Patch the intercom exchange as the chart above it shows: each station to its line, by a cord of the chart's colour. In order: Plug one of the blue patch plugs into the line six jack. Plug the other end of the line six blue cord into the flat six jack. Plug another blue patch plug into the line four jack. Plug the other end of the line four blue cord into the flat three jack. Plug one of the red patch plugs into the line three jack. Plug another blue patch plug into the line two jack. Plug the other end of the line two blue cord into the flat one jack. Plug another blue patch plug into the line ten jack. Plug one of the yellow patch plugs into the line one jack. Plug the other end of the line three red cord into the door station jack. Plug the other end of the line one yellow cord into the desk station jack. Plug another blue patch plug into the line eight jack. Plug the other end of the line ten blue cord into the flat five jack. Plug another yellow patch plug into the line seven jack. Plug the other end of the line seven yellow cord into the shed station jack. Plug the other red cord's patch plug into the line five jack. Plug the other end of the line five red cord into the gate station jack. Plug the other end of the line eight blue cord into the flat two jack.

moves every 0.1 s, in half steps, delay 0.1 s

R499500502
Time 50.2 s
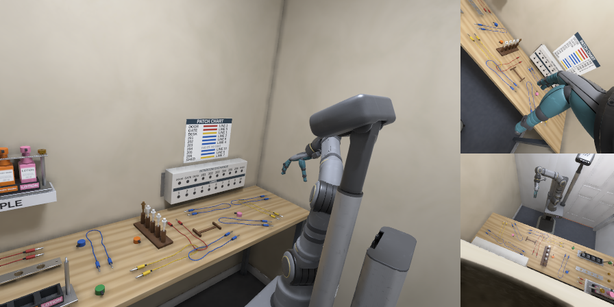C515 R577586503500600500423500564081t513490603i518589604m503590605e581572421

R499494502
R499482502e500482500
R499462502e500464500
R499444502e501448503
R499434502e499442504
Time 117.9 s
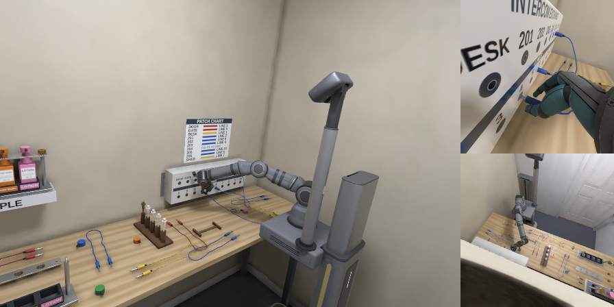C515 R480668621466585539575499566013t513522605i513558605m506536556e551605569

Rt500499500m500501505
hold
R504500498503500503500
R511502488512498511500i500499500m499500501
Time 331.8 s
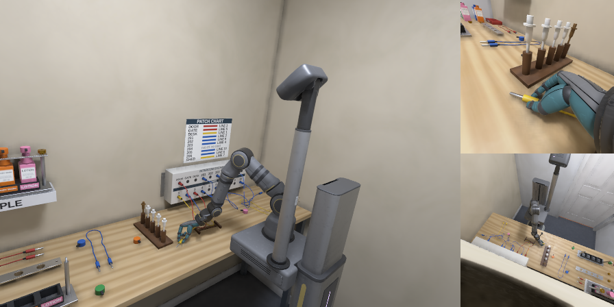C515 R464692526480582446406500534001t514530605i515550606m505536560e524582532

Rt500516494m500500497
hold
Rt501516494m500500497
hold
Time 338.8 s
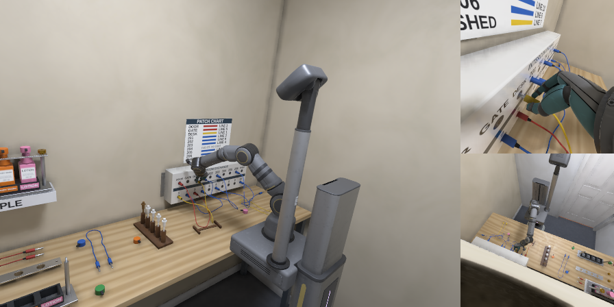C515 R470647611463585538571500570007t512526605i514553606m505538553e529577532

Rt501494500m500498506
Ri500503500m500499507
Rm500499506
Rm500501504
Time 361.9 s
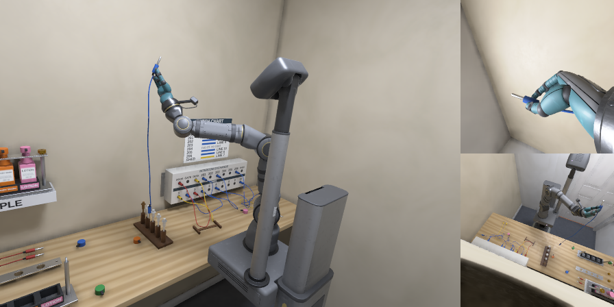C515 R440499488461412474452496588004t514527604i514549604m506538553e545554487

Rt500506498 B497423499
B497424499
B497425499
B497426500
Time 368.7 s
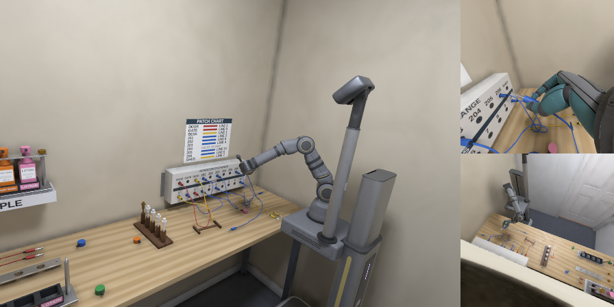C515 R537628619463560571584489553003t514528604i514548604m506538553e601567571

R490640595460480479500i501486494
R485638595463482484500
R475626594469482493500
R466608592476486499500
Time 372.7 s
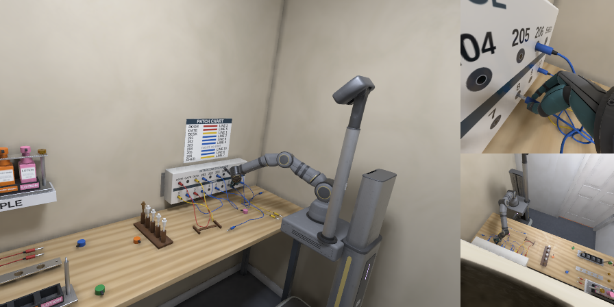C515 R522668658462585537570500571002t512528604i514548604m506538553e588595595

Rt503513496i502487495
Rt502510497i501491497
Rt501503499i500496499
Rt501500500i500498499m499499502
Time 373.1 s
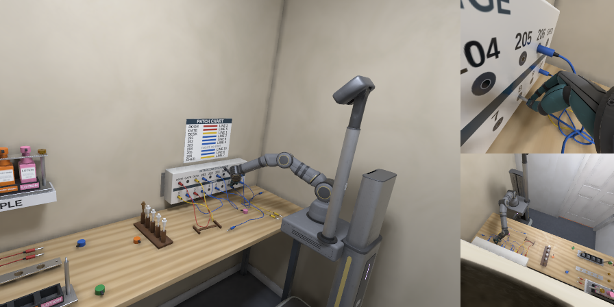C515 R521667659462585537570500571000t514532603i514545604m506538553e588596595

hold
Rt500501500m500499503
R500500503
hold
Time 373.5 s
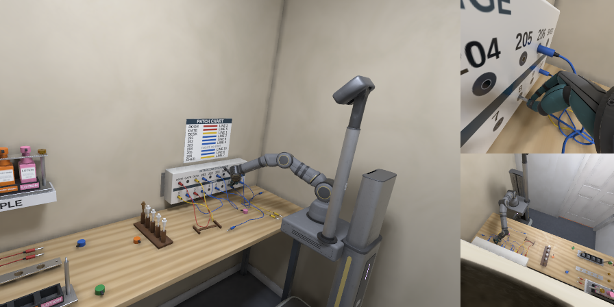C515 R521667659462585537570500571000t514531603i514545603m505536556e588596595

Rm500500502
hold
R501500501
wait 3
R501500501
hold
Rt501502500
hold
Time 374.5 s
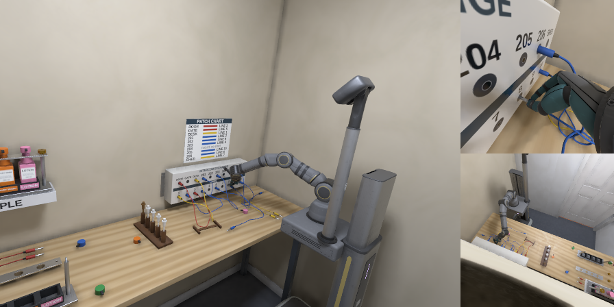C515 R521667659462585537570500571000t514531604i514545603m506536558e588596595

Rt501502499
Ri500499500
Rt499500500i500499500
Rt500499500i500501500
Rt500498500i500502500
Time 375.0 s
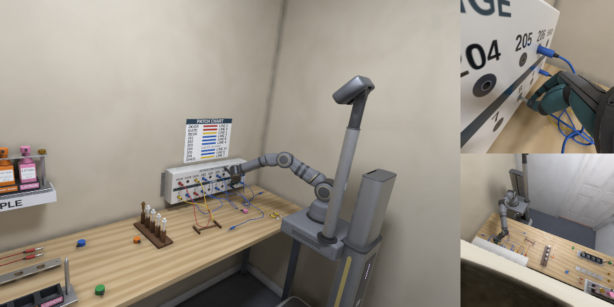C515 R521667659462585537570500571000t514531604i514545603m506536558e588595595

Rt500497500i500503500
Rt500496500i500504500
Rt499490501i499509501m500500501
Rt498489501m500500502
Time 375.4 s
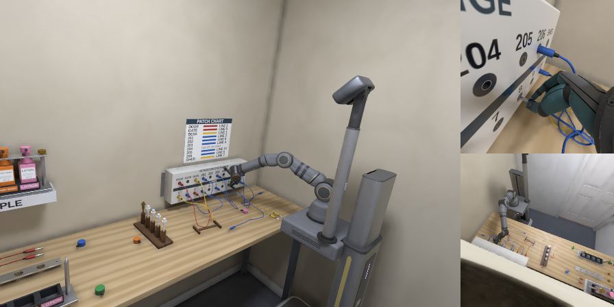C515 R521667659462585537570500571002t514528604i514549603m506536558e588596595

Rt499493501i499507502
Rt499498500i499504501m500500502
Rm500500502
Ri500502500
Rm500500502
hold
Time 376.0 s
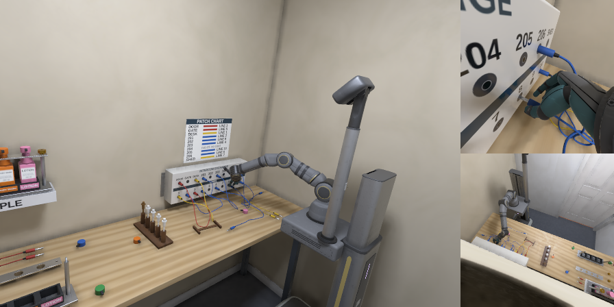C515 R521667659462585537570500571015t513520604i513558605m506536561e588596595

hold
R504504496503502503500
R510508490507504507500
R512510484509506508500
R514506483510506510500
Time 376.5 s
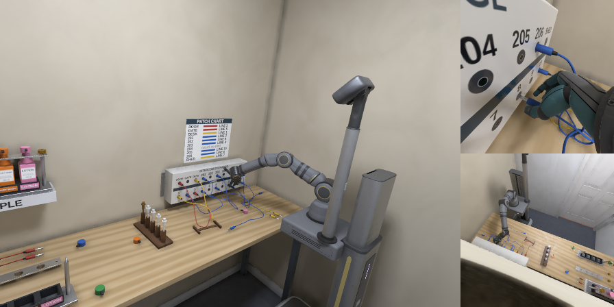C515 R522668658461583539571500570015t513520604i513559605m506536563e588595595

R511504488
hold
R504500498
hold
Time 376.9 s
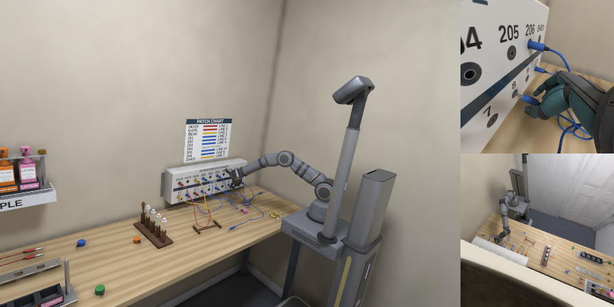C515 R523669657459581543572499569015t513520604i513559605m506536563e588593593

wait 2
Rt500504500i500496500
hold
Rt500504500i500496500
Rt500504500i500496500
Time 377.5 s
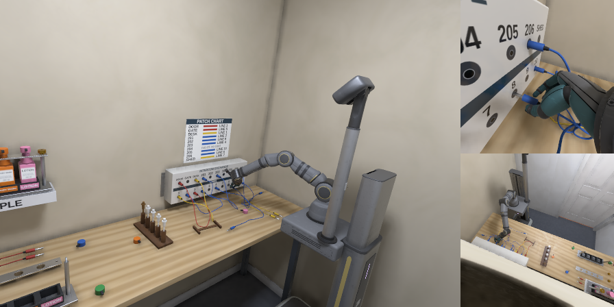C515 R523669656460581543573499569010t513523604i513556605m506536563e588593593

Ri500496500
Rt500503500i500495500
Rt500504500i501495500
hold
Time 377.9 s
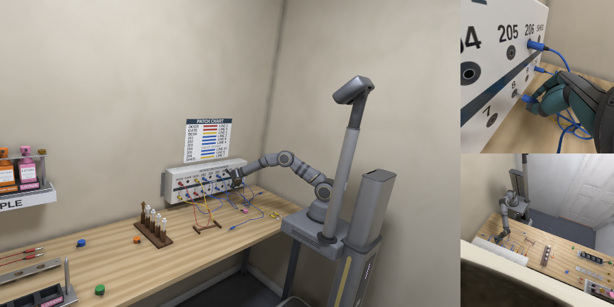C515 R523669656460581543573499569005t513527604i513551606m506536563e588593593

Rt500503499i500496499
Rt501510497i502489496m500500498
Rt502517493i503483492m500500497
Rt502518493i503483492
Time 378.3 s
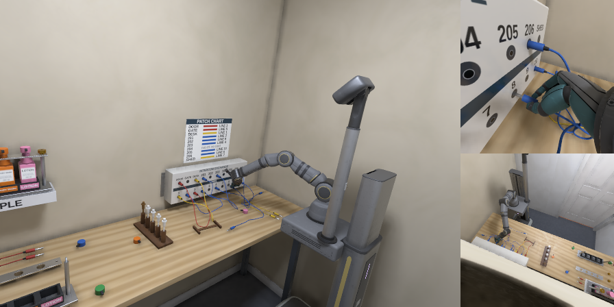C515 R523669656460581543573499569003t513528604i514549605m506536562e588593593

Rt502518493i503482492m500500497
Ri503482493
Rm500500497
hold
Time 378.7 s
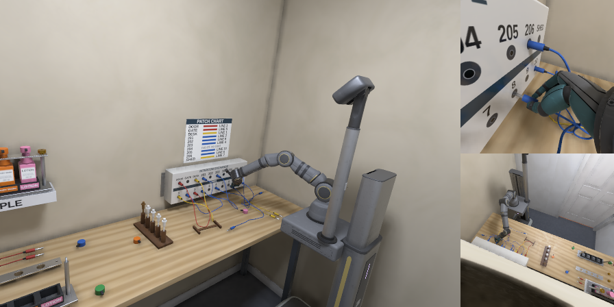C515 R523669656460581543573499569002t513529604i513549605m506537558e588593593

hold
R501498501499502499500m500500497
R500496500496502499500
R499496501
R499498504m500501498
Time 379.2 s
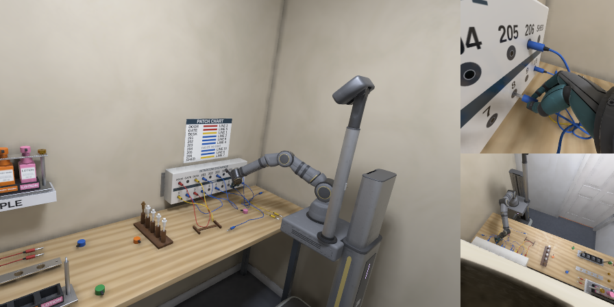C515 R523668656460581543573500568002t513529604i513549605m506537554e588593593

R497498506499500499500
R496498507
hold
R496500507
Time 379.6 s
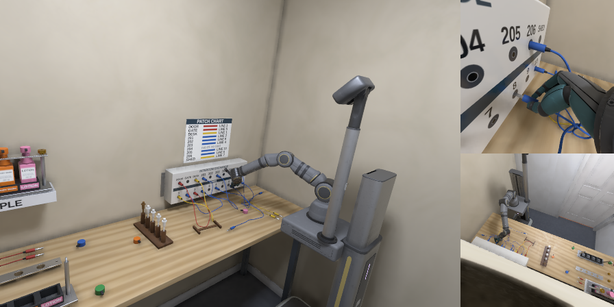C515 R523668657461582542573500568002t513529604i513549605m506538553e588594594

R496500507
R495500509
R495500509
R495500509
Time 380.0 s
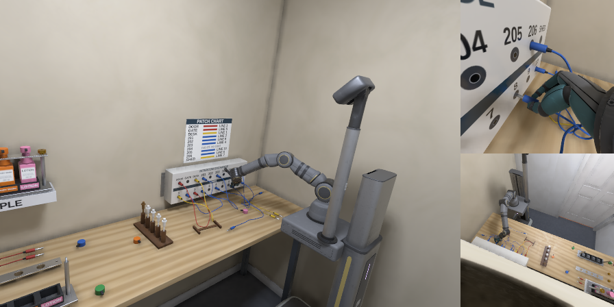C515 R522668657461582542573500568002t512529604i513549605m506538553e588595594

R495500506
R495498506
hold
hold
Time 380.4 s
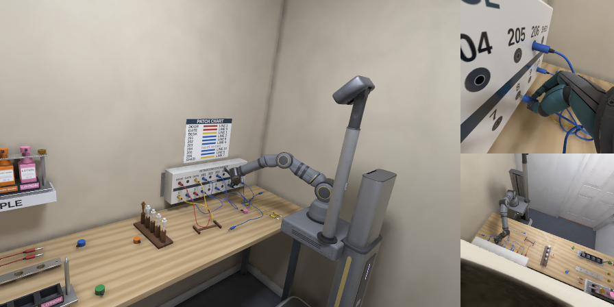C515 R522668658461582542573500568002t512529604i513549605m506538553e587596594

hold
hold
R501500501
hold
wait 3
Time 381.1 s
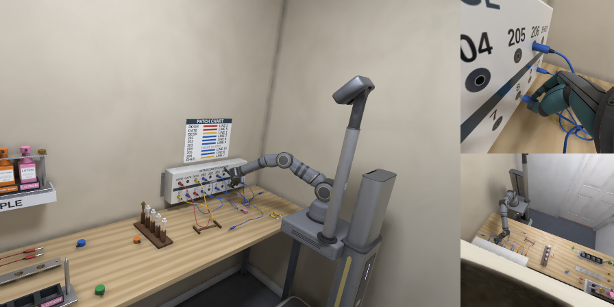C515 R522668658461582542573500568002t513528604i513549605m506538553e587596594

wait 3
Rt502512496i502487495
R500500503t501504499i501496499
R499500504t500499500i500501500
Rt500499500i500501500
Rt500498500i500502500
Rt501498500i500502500
Rt501494500i500507500m500500502
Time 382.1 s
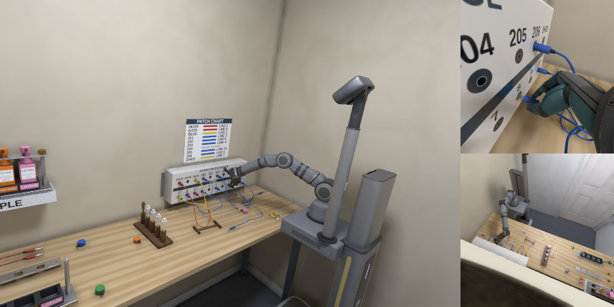C515 R521668658461582542573500568006t512526604i513552606m506538553e587596594

Rt500494500m500499504
Rt500496500m500500505
Rm499500505
R501500499501500501500m499500505
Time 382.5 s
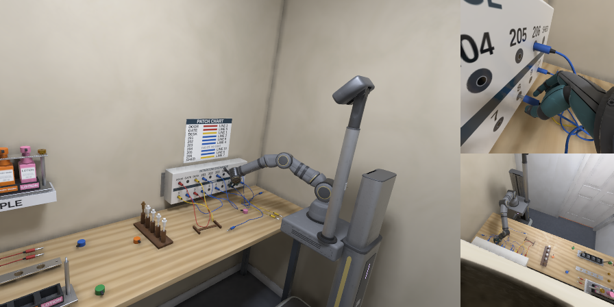C515 R521668658461582542573500568014t513521604i513558606m506537557e587596594

R510502490509500508500m500500502
R518504481515500514500m500500502
R523504475520500519500
R522504477520500519500
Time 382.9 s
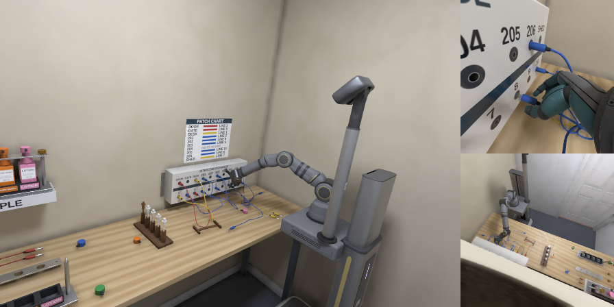C515 R523669657458578546573500568015t513520604i513559606m505537561e588594593

R515504484516500515500m500500501
R510502493
hold
R503500500
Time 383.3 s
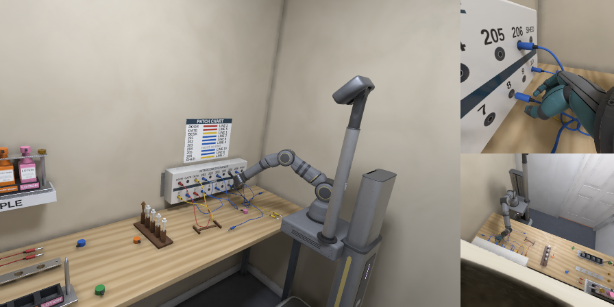C515 R525669654452571552573500568015t513520604i513559606m505537562e588590590

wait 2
Rt500502500i500495499
Rt500504501i500494500
Rt500504500
Rt500504500i500495500
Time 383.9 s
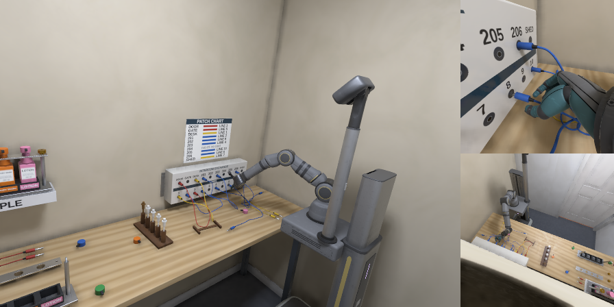C515 R525669654452570552573500568011t513522604i513555605m505537562e588590590

Rt500505500i500494500
Ri500494500
Rt500505500i501494500
Rt500505500i501494500
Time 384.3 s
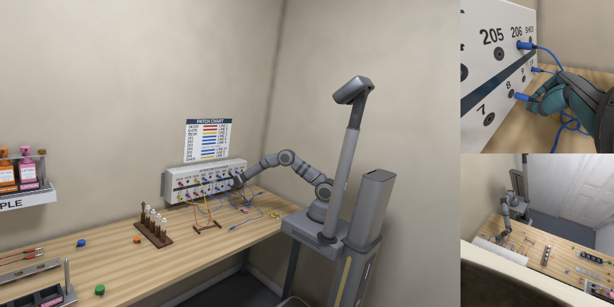C515 R525669654452570552573500568003t513527605i513549606m505537562e588590590

Rt500505500i500498500
Rt500502500i500498499
Rt500507497i501490496
Rt501515494i503482493m500500497
